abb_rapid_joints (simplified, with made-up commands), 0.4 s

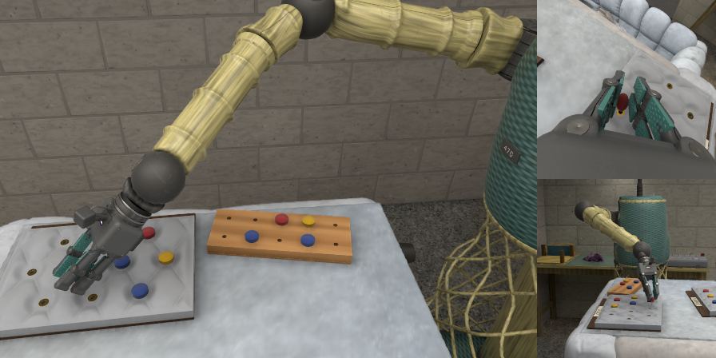R joints 103 6 59 68 -111 -34 -116, 1037 158 101, 70 27 -67, 36 -93 0, 19. Torso joints 771. Camera 750 689 681, -7 -80 -60, -100 9 0
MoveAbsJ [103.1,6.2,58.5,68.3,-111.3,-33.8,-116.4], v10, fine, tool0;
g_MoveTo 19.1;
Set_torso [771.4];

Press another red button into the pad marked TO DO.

MoveAbsJ [102.7,6.9,57.5,69.3,-112.5,-33.0,-114.8], v60, fine, tool0;
g_MoveTo 0.3;
